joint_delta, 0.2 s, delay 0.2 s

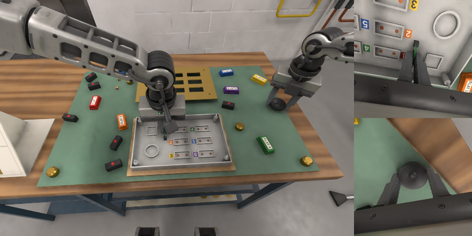R joints 95 53 -116 84 -84 68 -124, 486 -339 35, 0 1 -100, -47 -88 0, 48. L joints 99 17 -118 104 -88 63 -92, 383 37 36, 0 0 -100, -5 100 0, 5. Torso joints 427. Base. Head 0 53. Camera 114 0 451, 60 0 -80, 0 -100 0

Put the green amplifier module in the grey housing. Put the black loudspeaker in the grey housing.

R502501500501500502500490 L499500499500499499501515 B500500500
